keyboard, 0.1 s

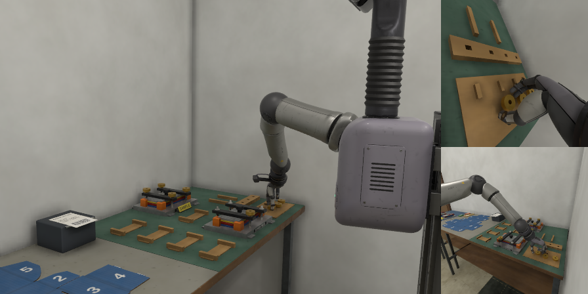R 198 435 1449, 0 100 0, 0 0 100, 42, tips 13 12 104, 20 67 105, 5 66 106, -8 34 55. Base. Camera 1307, 0 15 99, 100 -2 0

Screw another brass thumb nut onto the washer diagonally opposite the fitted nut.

-
